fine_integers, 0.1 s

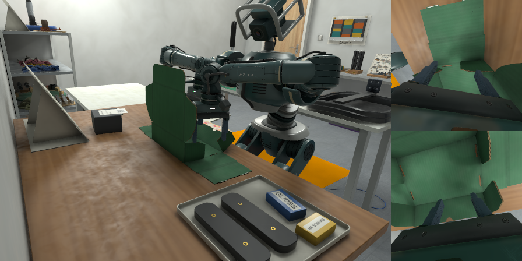R 396 -13 86, 19 1 -98, 0 -100 -1, 64. L 461 167 82, -2 -1 -100, 93 -38 -1, 89. Base. Camera 965 807 399, -54 -77 -34, -82 56 3
39599,-1315,8602,-31210,54,-2940,6436,46128,16737,8167,-26073,-17497,339,8855,0,0,0

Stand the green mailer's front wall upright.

35337,-2988,9719,-31489,172,-1324,2436,46168,16754,7353,-25931,-17345,601,8955,8,0,0
